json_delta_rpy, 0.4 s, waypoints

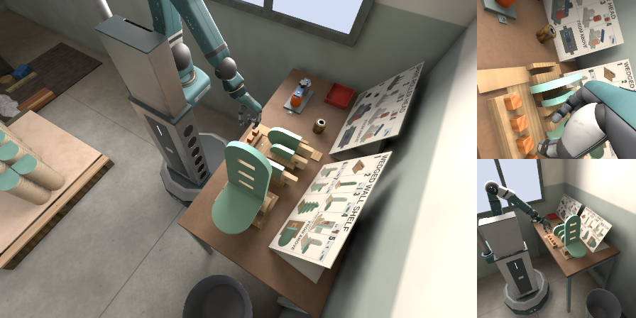R 2 -387 148, -38 -6 -93, 37 -92 -9, 19, tips 15 23 125, 15 70 125, 6 43 74. Base. Camera -500 -685 900, 41 28 -87, 55 -84 -2

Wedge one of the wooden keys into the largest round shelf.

{"arm": {"position": {"x": -48.3, "y": -8.2, "z": -19.3}, "rotation": {"roll": -4.2, "pitch": -5.4, "yaw": -14.3}, "thumb": {"thumb_x": 0.1, "thumb_y": -0.2, "thumb_z": 0.0}, "index": {"index_x": -0.3, "index_y": 0.8, "index_z": 0.2}, "middle": {"middle_x": 0.0, "middle_y": -0.1, "middle_z": -0.4}}, "base": {"forward": 0.1, "left": 0.0, "turn_left": 0.0}}
